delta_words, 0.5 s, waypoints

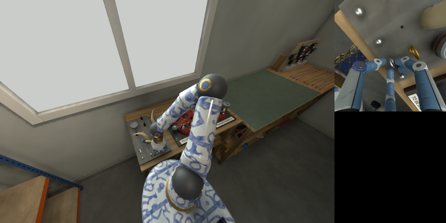R -54 724 329, -1 100 0, 56 0 83, 24, tips 0 -20 147, 18 10 147, -17 10 147. Base. Camera 1613, 0 72 69, 100 0 0

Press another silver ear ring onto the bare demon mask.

R down 4 tipaway 0 close 19t500510500i491495500m509494500 B500500500
